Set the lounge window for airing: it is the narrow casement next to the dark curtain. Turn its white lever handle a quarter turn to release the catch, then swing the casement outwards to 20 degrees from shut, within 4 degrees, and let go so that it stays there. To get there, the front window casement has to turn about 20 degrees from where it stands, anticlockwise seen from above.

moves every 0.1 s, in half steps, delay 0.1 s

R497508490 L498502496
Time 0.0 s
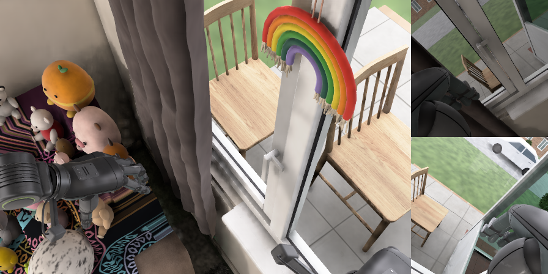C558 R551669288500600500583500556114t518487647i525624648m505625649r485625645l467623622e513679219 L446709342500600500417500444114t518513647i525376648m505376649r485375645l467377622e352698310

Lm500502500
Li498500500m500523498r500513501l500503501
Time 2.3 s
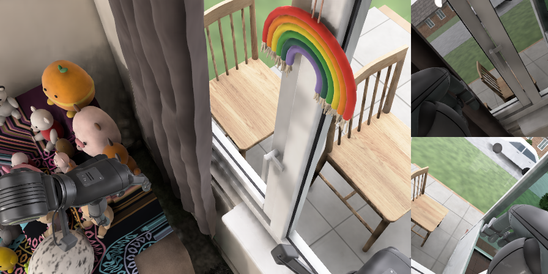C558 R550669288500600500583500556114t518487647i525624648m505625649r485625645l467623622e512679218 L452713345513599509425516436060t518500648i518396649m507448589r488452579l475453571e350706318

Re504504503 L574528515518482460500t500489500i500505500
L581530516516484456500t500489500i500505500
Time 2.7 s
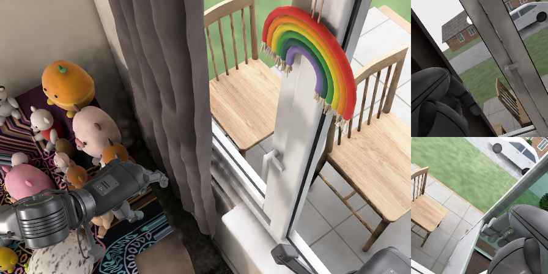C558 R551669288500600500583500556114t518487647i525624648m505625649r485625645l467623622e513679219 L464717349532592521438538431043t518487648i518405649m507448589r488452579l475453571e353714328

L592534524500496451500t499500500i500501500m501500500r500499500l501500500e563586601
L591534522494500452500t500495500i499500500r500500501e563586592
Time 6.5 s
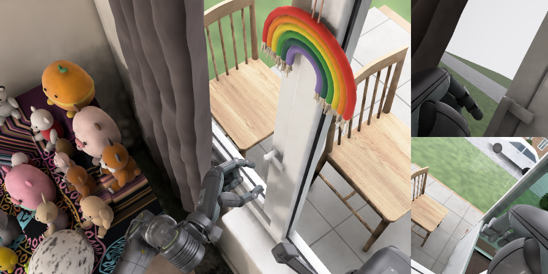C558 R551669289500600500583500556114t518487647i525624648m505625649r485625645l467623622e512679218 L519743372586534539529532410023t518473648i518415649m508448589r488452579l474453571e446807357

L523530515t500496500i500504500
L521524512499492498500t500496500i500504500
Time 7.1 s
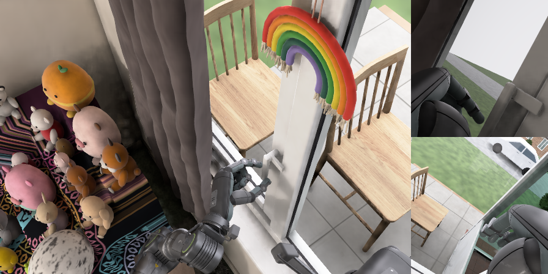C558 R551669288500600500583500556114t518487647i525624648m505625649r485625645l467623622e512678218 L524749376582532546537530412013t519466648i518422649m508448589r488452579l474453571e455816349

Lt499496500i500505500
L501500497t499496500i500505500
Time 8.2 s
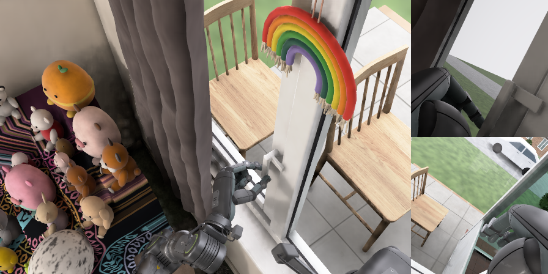C558 R551669288500600500583500556114t518487647i525624648m505625649r485625645l467623622e512678218 L524750377581533549538533414004t519460648i519431649m508448583r488453574l475453567e456818348

L477488527537486526500m500500496r500499497l500500497
Re509506505 L478486527538486528500
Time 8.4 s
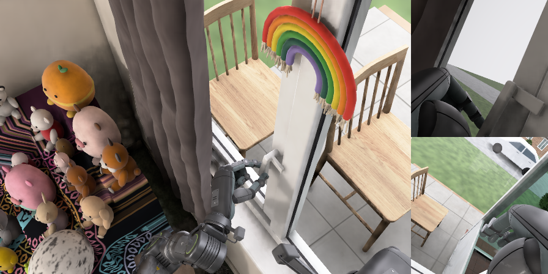C558 R551669288500600500583500556114t518487647i525624648m505625649r485625645l467623622e512678218 L523749379577534554539542418003t518461648i519431649m508448581r489453572l475452565e455819348

Re511508504 L478482524538484528500t502479493m500500497r500499497l500499497
Re508506503 L482482522537484529500t503479493m500500497
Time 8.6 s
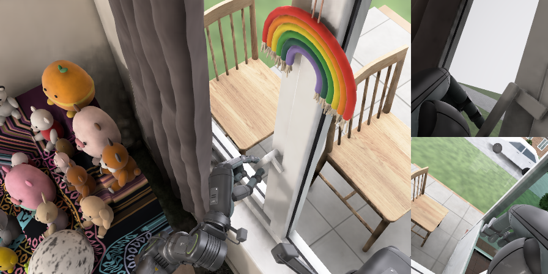C558 R550669288500600500583500556114t518487647i525624648m505625649r485625645l467623622e512678218 L521748382572533560538553425003t517460648i519431649m508448579r489452570l475452563e453821347

L483480520535484530500
L484478517536484531500m500499498r499499498l500499499
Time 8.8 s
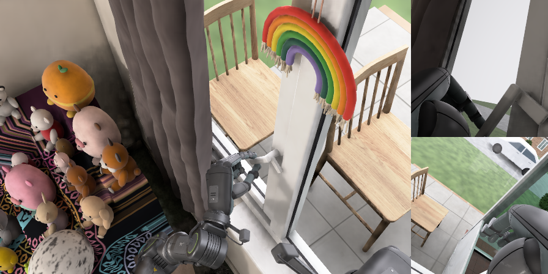C558 R551669289500600500583500556114t518487647i525624648m505625649r485625645l467623622e513679219 L519747384567532567537564432003t517460648i519432649m508448577r489452569l474451562e452822347

L486476516536484531500
L487474515536484531500
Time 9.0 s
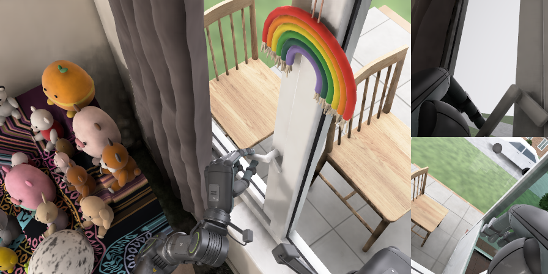C558 R551669288500600500583500556114t518487647i525624648m505625649r485625645l467623622e512679219 L518745386561532572533573440003t517461648i519432649m508447576r489451568l474451561e451822347

L488472512537486531500t504479493i503516494r500498499
L488470512538488528500
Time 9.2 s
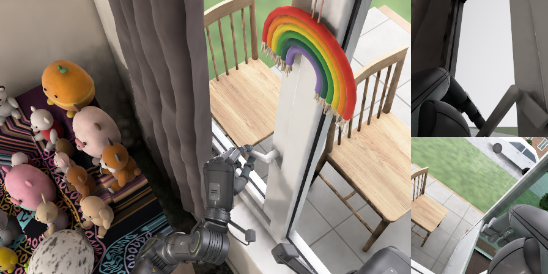C558 R551669288500600500583500556114t518487647i525624648m505625649r485625645l467623622e512679219 L517743388555529578529581449003t517461648i519432648m508447575r488451567l474450561e451823347

L489468510540492527500
L491466509540496527500
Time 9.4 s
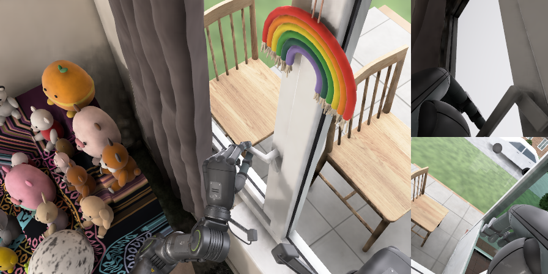C558 R551669288500600500583500556114t518487647i525624648m505625649r485625645l467623622e512679219 L516740389550526583523588459003t517461648i520433648m508447575r488449566l474450561e449823347

L492464506540498527500
L493464504540500527500
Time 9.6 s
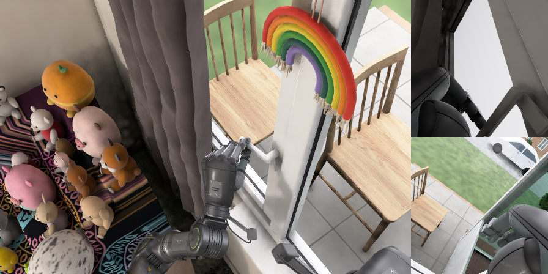C558 R551669288500600500583500556114t518487647i525624648m505625649r485625645l467623622e512679219 L515738390547520586517593469003t517461648i520433648m508447575r488449566l474450561e446823348

L495468503537502524500
L496472500532502520500
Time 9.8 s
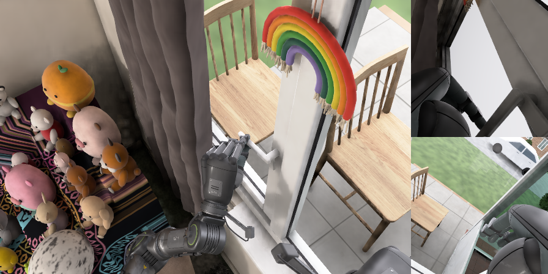C558 R551669288500600500583500556114t518487647i525624648m505625649r485625645l467623622e512679219 L515734391545514588510597479003t517461648i520433648m508447575r488449566l474450561e442822350

L497480499522502514500t505479493i502514495
L499486498515502508500
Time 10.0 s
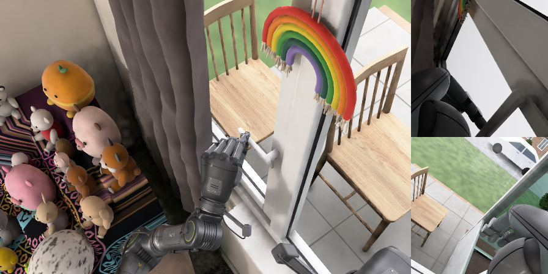C558 R551669288500600500583500556114t518487647i525624648m505625649r485625645l467623622e512679219 L514732391545508589503599489003t517461648i520433648m508447575r488449566l474450561e437821352

L503492501
L510494502
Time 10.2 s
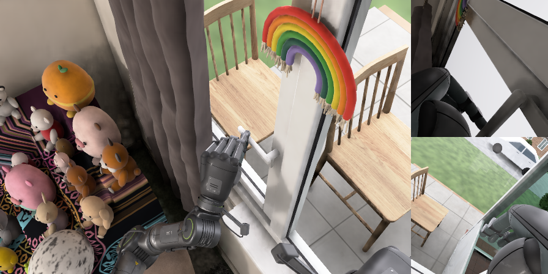C558 R550669288500600500583500556114t518487647i525624648m505625649r485625645l467623622e512679219 L514731391545506589500600494004t518462648i520434648m508447575r488449566l474450561e435821353

L521494507502504499500i501511495
L536496514
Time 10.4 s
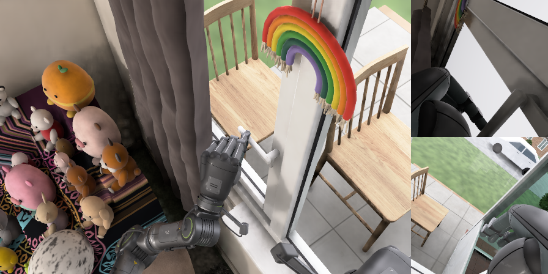C558 R550669288500600500583500556114t518487647i525624648m505625649r485625645l467623622e512679219 L515731392545505589499600495004t518463648i520435648m508447575r488449566l474450561e435821353

L547496519500506500500
L554496524500508500500
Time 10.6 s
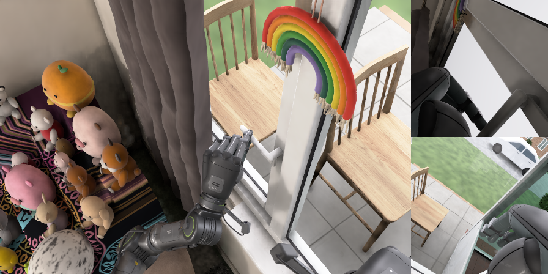C558 R550669288500600500583500556114t518487647i525624648m505625649r485625645l467623622e512679219 L517730392546505589499600495004t518463648i520435648m508447575r488449566l474450561e437821352

L558496527500508500500
L560496531499508498500
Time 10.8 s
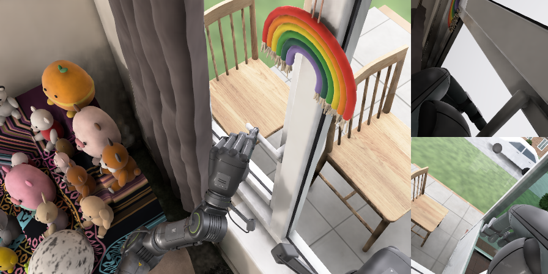C558 R551669288500600500583500556114t518487647i525624648m505625649r485625645l467623622e512679219 L521731394547505588499600495004t518463648i520435647m508447575r488449566l474450561e440821352

L558496532497508499500
L557496534498508501500
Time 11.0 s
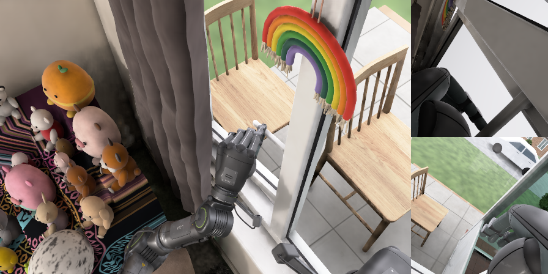C558 R551669288500600500583500556114t518487647i525624648m505625649r485625645l467623622e512679218 L526731397549505587498600495004t518463648i520435647m508447575r488449566l474450561e443821351

L555496535496510502500
L553496536496510502500t505476492i501510496
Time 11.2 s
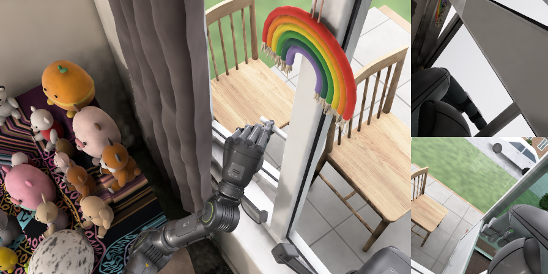C558 R551669288500600500583500556114t518487647i525624648m505625649r485625645l467623622e512679219 L531730399550506586498600494004t518463648i520435647m508447575r488449566l474450561e446820351

L548496534496510502500
L541498529496510502500
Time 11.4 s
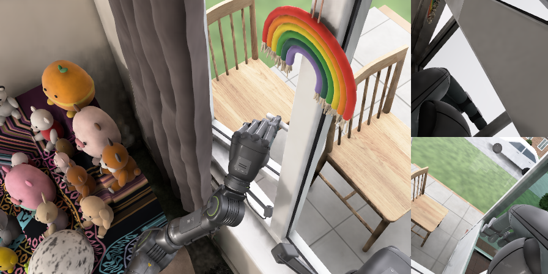C558 R551669288500600500583500556114t518487647i525624648m505625649r485625645l467623622e512679218 L535730402552507585497600493004t518463648i519435647m508447575r488449566l474450561e448818351

L531498523
L521496516498508501500
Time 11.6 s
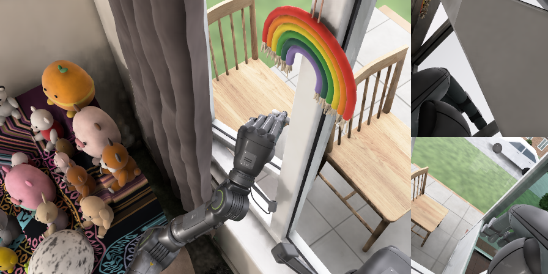C558 R551669289500600500583500556114t518487647i525624648m505625649r485625645l467623622e512679219 L539731405554509584496600492004t519462648i519434648m508447575r488449566l474450561e450817351

L513496509
hold
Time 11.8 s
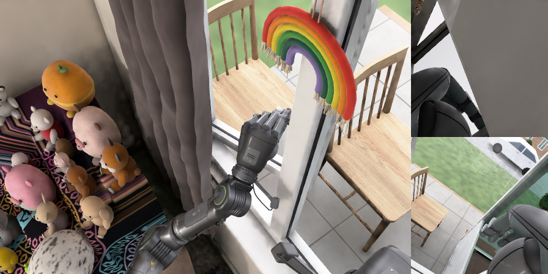C558 R551669289500600500583500556114t518487647i525624648m505625649r485625645l467623622e512679219 L541731407556509583495600492004t519462648i519434648m508447575r488449566l474450561e451815351

hold
hold
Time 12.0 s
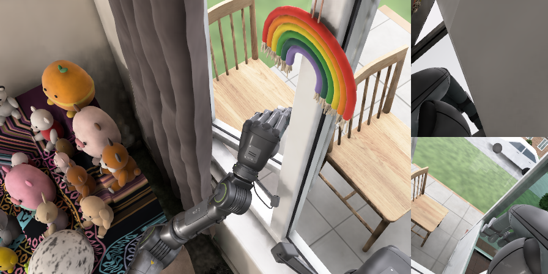C558 R550669289500600500583500556114t518487647i525624648m505625649r485625645l467623622e512679218 L542731407557510582495600492004t519462648i519434648m508447575r488449566l474450561e451815351

L500496496499500498500
hold
hold
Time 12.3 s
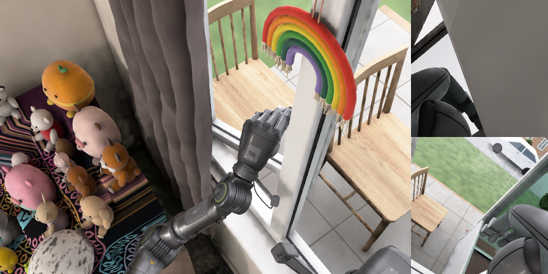C558 R550669289500600500583500556114t518487647i525624648m505625649r485625645l467623622e512679218 L542731407557510582495600492004t519462648i519434648m508447575r488449566l474450561e451815351

Lt502482495i501508498
L497496495t501494498i501503499
L496496491t500501500i500499500
L492498488
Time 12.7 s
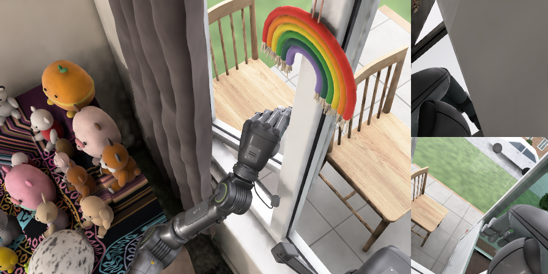C558 R551669289500600500583500556114t518487647i525624648m505625649r485625645l467623622e512679218 L542731407557510582495600492005t519462648i519433648m508447575r488449566l474450561e451815351

L485498483
L476500474500498500500t500499500i499499500
